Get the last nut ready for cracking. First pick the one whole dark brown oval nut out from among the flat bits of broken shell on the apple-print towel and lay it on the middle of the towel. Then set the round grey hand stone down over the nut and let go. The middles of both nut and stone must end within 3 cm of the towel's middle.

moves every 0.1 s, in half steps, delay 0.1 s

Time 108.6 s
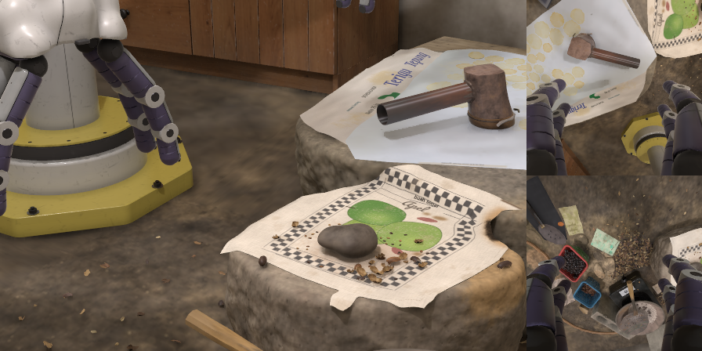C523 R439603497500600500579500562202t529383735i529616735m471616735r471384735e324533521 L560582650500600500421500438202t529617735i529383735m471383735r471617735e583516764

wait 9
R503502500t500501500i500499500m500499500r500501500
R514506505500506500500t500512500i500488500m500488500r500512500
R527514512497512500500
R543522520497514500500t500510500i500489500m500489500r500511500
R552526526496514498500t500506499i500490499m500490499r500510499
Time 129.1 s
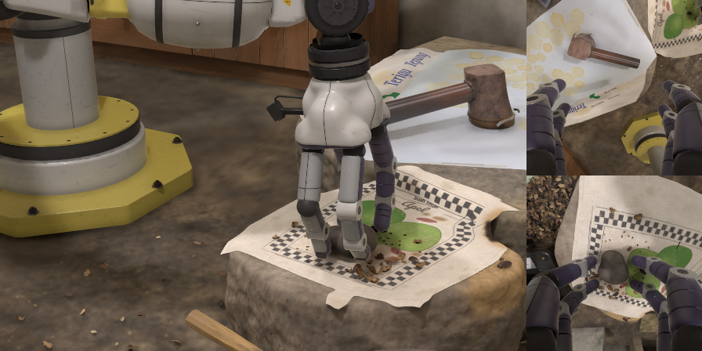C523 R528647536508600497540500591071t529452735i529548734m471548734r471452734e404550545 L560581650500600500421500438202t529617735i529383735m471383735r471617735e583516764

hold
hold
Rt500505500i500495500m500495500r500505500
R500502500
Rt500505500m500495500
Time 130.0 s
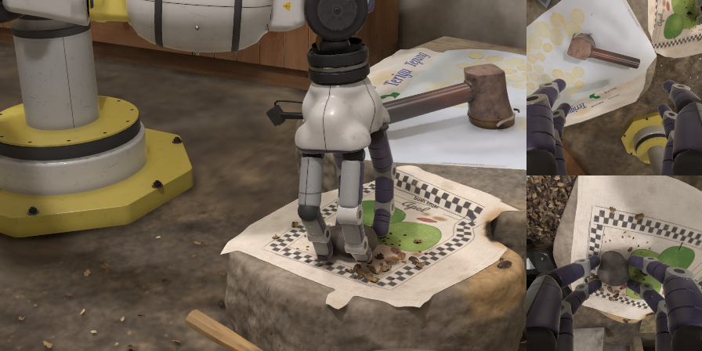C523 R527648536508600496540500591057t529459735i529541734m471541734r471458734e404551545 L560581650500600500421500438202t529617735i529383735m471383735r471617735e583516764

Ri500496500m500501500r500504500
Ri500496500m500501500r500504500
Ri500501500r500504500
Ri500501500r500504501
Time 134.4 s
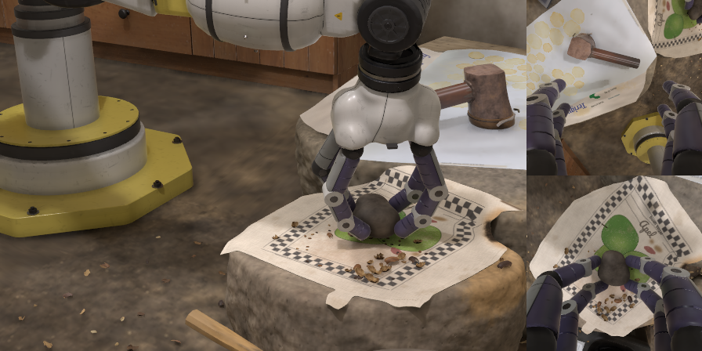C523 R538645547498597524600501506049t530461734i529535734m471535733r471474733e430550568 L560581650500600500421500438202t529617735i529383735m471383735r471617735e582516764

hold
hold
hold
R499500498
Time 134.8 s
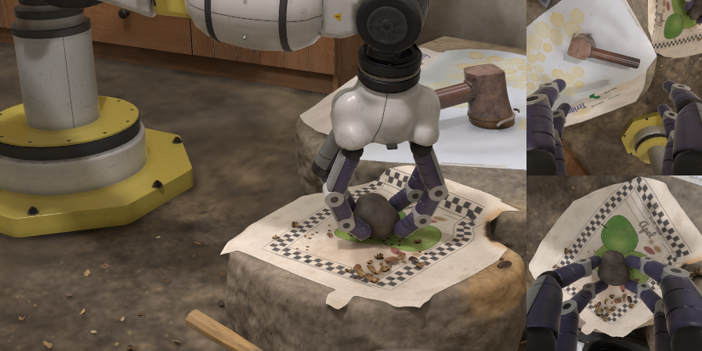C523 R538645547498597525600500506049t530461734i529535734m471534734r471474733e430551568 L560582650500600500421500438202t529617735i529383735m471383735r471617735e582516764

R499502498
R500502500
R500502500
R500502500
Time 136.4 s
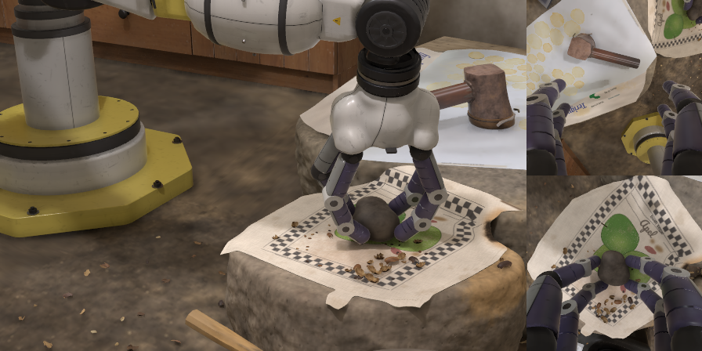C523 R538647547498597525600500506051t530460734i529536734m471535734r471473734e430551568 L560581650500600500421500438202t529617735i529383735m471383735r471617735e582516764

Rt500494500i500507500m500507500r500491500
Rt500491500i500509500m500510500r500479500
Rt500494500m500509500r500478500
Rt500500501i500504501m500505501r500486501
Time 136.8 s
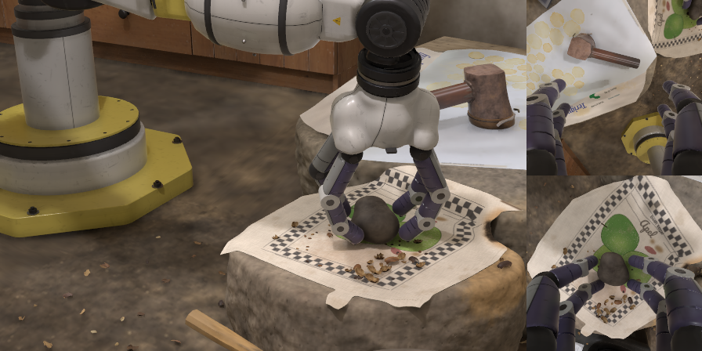C523 R538647547498597525600500506067t530452734i529544734m471544734r471460734e430551568 L560582650500600500421500438202t529617735i529383735m471383735r471617735e582516764

Rt500495501i500509501m500509501r500489501
R500498500t500486500i500516500m500516500r500486500
R502494499i500515500m500515500
R502492499
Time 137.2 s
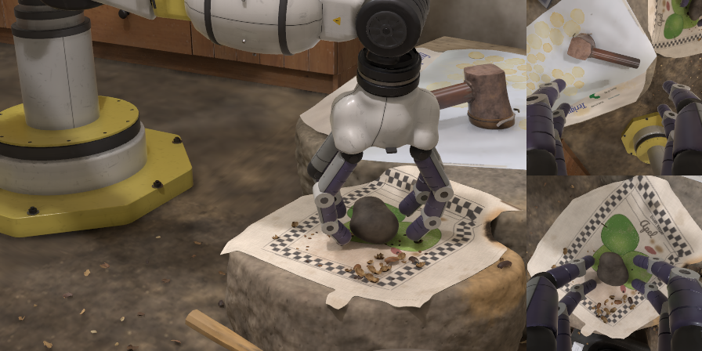C523 R538647547498597525600500506088t530443735i529556735m471556735r471443735e430551568 L560582650500600500421500438202t529617735i529383735m471383735r471617735e582516764

R502488499r500497500
R499482498
R499468496
R500450493
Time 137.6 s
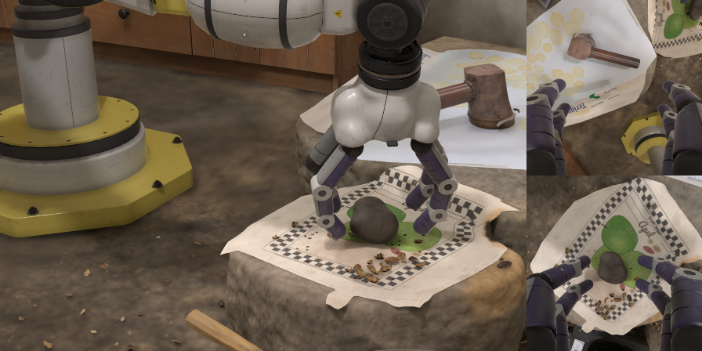C523 R538644547498597525600500506099t530438734i529562735m471562734r471437734e430550568 L560582650500600500421500438202t529617735i529383735m471383735r471617735e582516764

R501430492
R502412489501500502500
R500402487
R500410490
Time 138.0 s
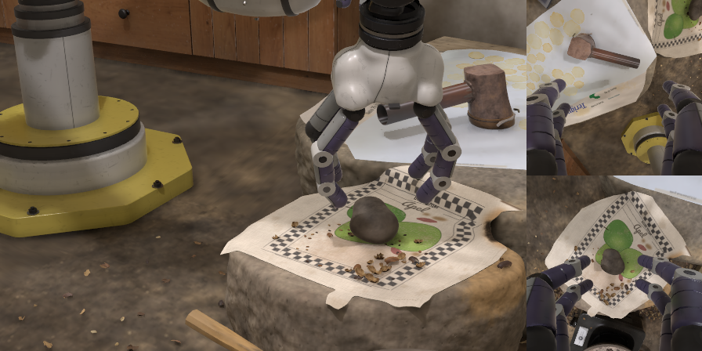C523 R538628544499597525600500506099t530438734i529562735m471563734r471437734e429544565 L560581650500600500421500438202t529617735i529383735m471383735r471617735e583516764

R500430493
R502460496
R500486500
hold
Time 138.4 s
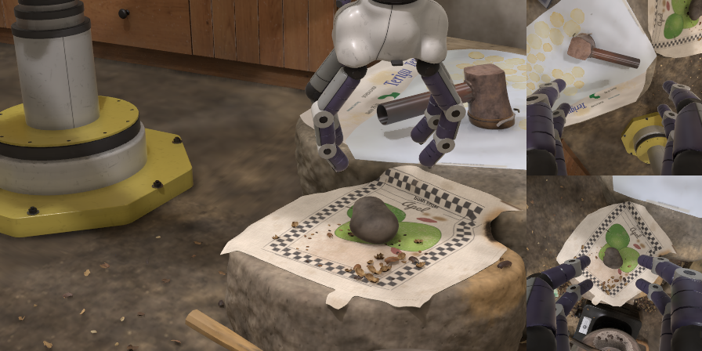C523 R538615543498597525600500506099t530438734i529562735m471563734r471437734e430536565 L560581650500600500421500438202t529617735i529383735m471383735r471617735e582516764

hold
hold
hold
hold
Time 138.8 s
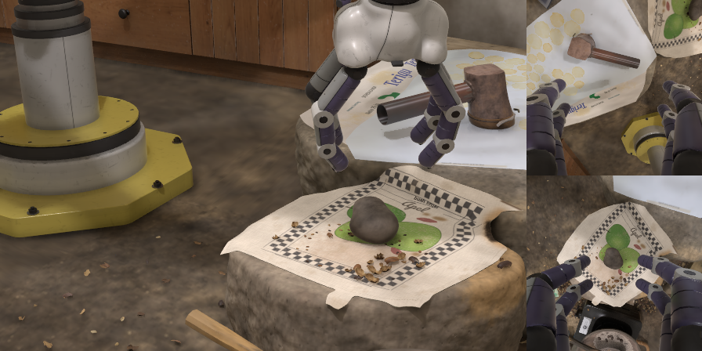C523 R538616543498597525600501506099t530438734i529562735m471563734r471437734e430536566 L560581650500600500421500438202t529617735i529383735m471383735r471617735e582516764

hold
hold
hold
hold
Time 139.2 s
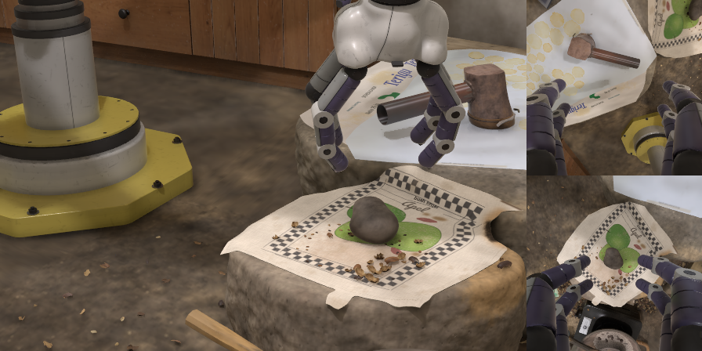C523 R538616543498597525600501506099t530438734i529562735m471563734r471437734e430536566 L560581650500600500421500438202t529617735i529383735m471383735r471617735e582516764

hold
hold
hold
hold
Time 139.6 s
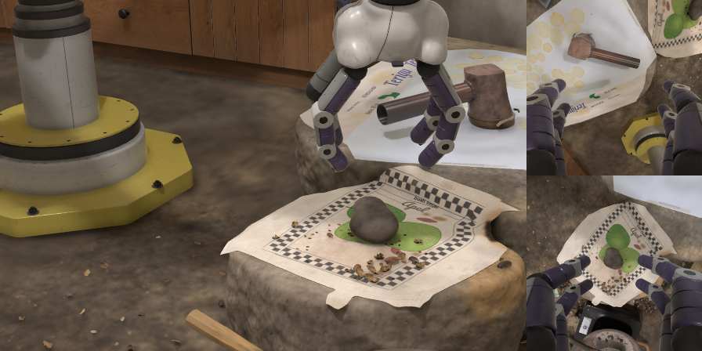C523 R538616543498597525600501506099t530438734i529562735m471563734r471437734e430536566 L560581650500600500421500438202t529617735i529383735m471383735r471617735e582516764

done
